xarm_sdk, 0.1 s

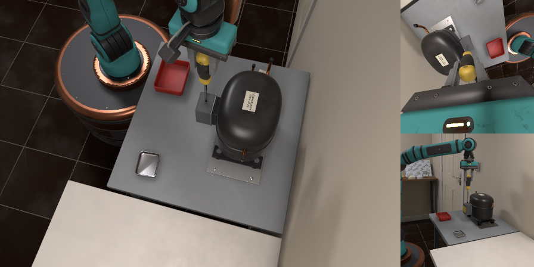R 646 -133 311, 1 0 -100, -98 -21 -1, 31. Camera 876 -419 864, -24 27 -93, 79 61 -3
arm.set_servo_cartesian([646.2, -133.1, 311.1, -179.7, 0.2, -77.9])
arm.set_gripper_position(240)

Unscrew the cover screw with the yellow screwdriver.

arm.set_servo_cartesian([648.5, -132.2, 309.5, -179.8, -0.2, -46.4])
arm.set_gripper_position(166)
